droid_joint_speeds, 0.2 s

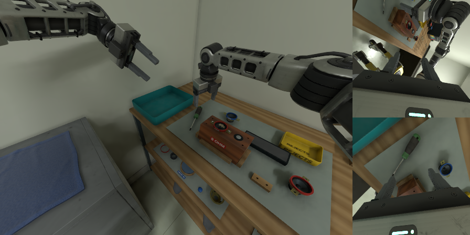R joints 97 17 -96 57 88 -86 15, 606 -131 996, 17 -7 -98, 42 -90 14, 86. L joints 119 27 -123 58 -4 87 1, 506 87 1172, -28 -77 -58, -19 -55 82, 58. Torso joints 412. Base. Head 0 40. Camera 125 0 1295, 77 1 -64, 1 -100 0

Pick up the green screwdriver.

[-0.13, -0.30, -0.03, -0.37, -0.24, 0.22, 0.88, 0.22, 0.01, 0.00, 0.00, 0.02, 0.00, -0.01, 0.01, 0.47, 0.000, 0.000, 0.000, 0.00, 0.00, 0.00]
